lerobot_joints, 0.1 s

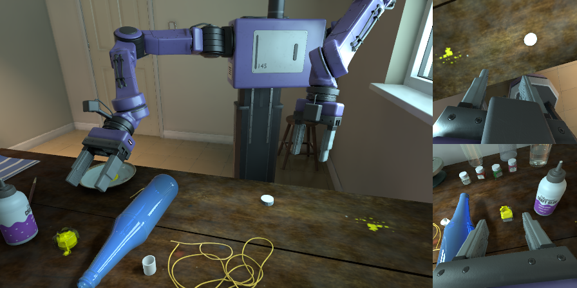R joints 102 80 53 95 12 39 76, 608 -547 100, 77 -33 -54, -39 -92 1, 60. L joints 121 -7 40 76 126 51 172, 561 -51 122, 18 -14 -97, -74 -68 -4, 56. Torso joints 703. Camera 1078 -325 375, -92 9 -39, 10 100 0
{"right_j1.pos": 101.8, "right_j2.pos": 79.8, "right_j3.pos": 53.2, "right_j4.pos": 95.1, "right_j5.pos": 12.1, "right_j6.pos": 39.0, "right_j7.pos": 76.0, "right_grip.pos": 64, "left_j1.pos": 121.5, "left_j2.pos": -6.6, "left_j3.pos": 40.0, "left_j4.pos": 76.3, "left_j5.pos": 125.6, "left_j6.pos": 51.2, "left_j7.pos": 172.2, "left_grip.pos": 60, "t1.pos": 703.4}

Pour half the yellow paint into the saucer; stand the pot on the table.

{"done": true}
